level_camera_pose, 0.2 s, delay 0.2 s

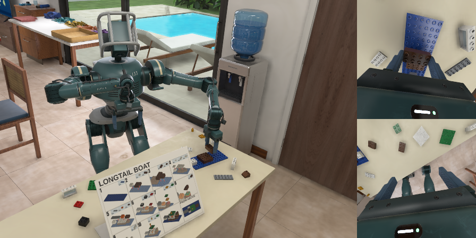R -198 699 1270, 0 100 0, -89 0 -46, 110. L 230 900 1419, 0 100 1, 51 1 -86, 62. Base. Camera 967, 3 46 89, 100 -6 0
R450675567500600500411500454110 L557725605500600501551501414062 B500500500

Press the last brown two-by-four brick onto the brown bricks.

L560728604500600501555500416044
